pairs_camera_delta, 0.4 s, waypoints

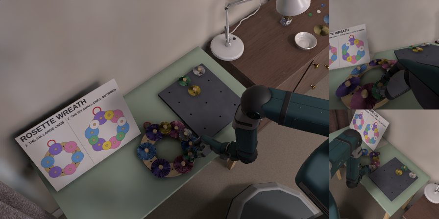R 112 181 1375, -75 53 39, -34 -82 46, 5, tips 15 32 124, 16 58 125, 7 45 62. Base. Camera 2132, -1 -49 -87

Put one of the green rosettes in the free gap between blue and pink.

position x=+0 y=+1 z=+2 grip=-5 thumb thumb_x=+1 thumb_y=+8 thumb_z=-2 index index_x=+1 index_y=-7 index_z=-2 middle middle_x=+0 middle_y=+0 middle_z=+0 | base forward=+0 left=+0 turn_left=+0.0
